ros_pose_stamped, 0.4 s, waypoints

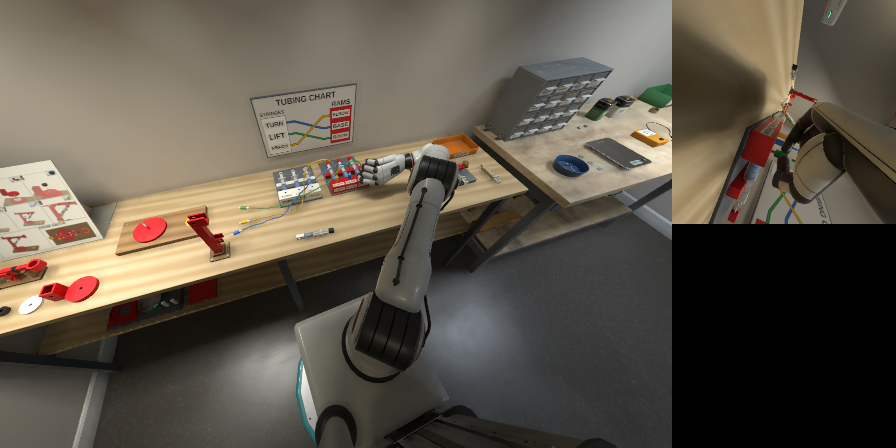R 695 -263 926, 81 51 -30, -53 85 0, 0, tips 24 52 154, 26 79 156, 9 64 89, -14 61 79, -31 59 72. Base. Camera 10 127 1589, 55 -22 -81, -37 -93 0
pose: {position: {x: 0.6952, y: -0.2627, z: 0.9256}, orientation: {x: -0.224, y: 0.775, z: 0.163, w: 0.569}}
gripper: {position: 0.0000}
thumb: {thumb_x: 0.0245, thumb_y: 0.0523, thumb_z: 0.1540}
index: {index_x: 0.0259, index_y: 0.0795, index_z: 0.1563}
middle: {middle_x: 0.0093, middle_y: 0.0643, middle_z: 0.0886}
ring: {ring_x: -0.0142, ring_y: 0.0613, ring_z: 0.0792}
little: {little_x: -0.0312, little_y: 0.0594, little_z: 0.0722}
base: {forward: 0.0000, left: 0.0000, turn_left: 0.000}

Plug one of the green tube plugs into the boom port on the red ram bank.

pose: {position: {x: 0.6967, y: -0.2616, z: 0.9309}, orientation: {x: -0.224, y: 0.774, z: 0.164, w: 0.569}}
thumb: {thumb_x: 0.0275, thumb_y: 0.0644, thumb_z: 0.1486}
index: {index_x: 0.0284, index_y: 0.0671, index_z: 0.1495}
middle: {middle_x: 0.0094, middle_y: 0.0636, middle_z: 0.0888}
ring: {ring_x: -0.0143, ring_y: 0.0612, ring_z: 0.0788}
little: {little_x: -0.0306, little_y: 0.0593, little_z: 0.0720}
base: {forward: 0.0000, left: -0.0001, turn_left: 0.000}
